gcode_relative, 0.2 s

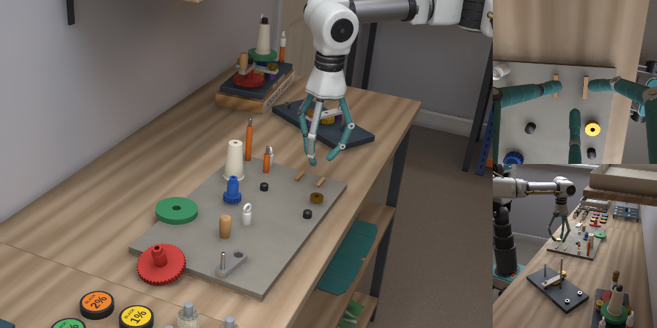R 535 -188 79, 1 0 -100, -92 39 -1, 39, tips 0 -26 199, 23 13 199, -22 13 200. Base. Camera 55 1030 746, 42 -78 -47, -87 -50 6

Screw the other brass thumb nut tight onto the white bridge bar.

G91 G1 X-19.1 Y38.1 Z-3.4 A0.2 B0.2 C0.7 S39.2
